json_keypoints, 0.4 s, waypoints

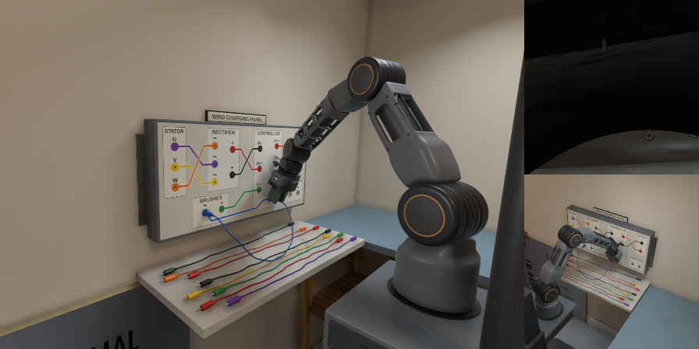R 585 -135 152, 42 -1 -91, 1 -100 1, 27. Base. Camera -62 615 378, 69 -71 -15, -72 -70 3
{"arm": {"points": [534.4, -134.8, 260.9, 585.0, -112.1, 152.0, 585.4, -158.8, 152.4]}, "base": [0.0, 0.0, 0.000]}

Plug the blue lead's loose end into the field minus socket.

{"arm": {"points": [532.9, -134.3, 259.8, 583.8, -125.2, 151.1, 583.8, -145.2, 151.3]}, "base": [0.3, 0.0, 0.000]}
